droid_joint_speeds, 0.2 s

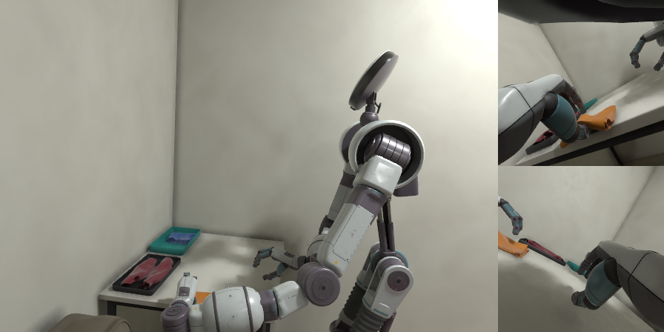R joints 22 21 -81 110 -68 -98 90, 427 42 63, 69 -20 -70, 67 -20 72, 44, tips 21 26 154, 30 90 155, 6 90 155. L joints 32 20 9 54 -77 94 80, 661 284 44, 19 -76 -62, -16 60 -78, 41, tips 22 -28 153, 30 -88 154, 6 -90 154. Torso joints 553. Base. Camera 293 1400 704, 16 -98 -14, -98 -17 6

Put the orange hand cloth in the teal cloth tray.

[0.00, 0.00, 0.00, 0.00, 0.00, 0.00, 0.00, 0.63, 0.000, 0.000, 0.000, 0.000, 0.000, 0.000, 0.000, 0.000, 0.000, 0.01, 0.01, -0.01, -0.05, 0.00, 0.01, -0.03, 0.72, 0.001, -0.016, 0.000, 0.000, 0.012, 0.000, 0.000, 0.018, 0.000, 0.000, 0.000, 0.000, 0.00]
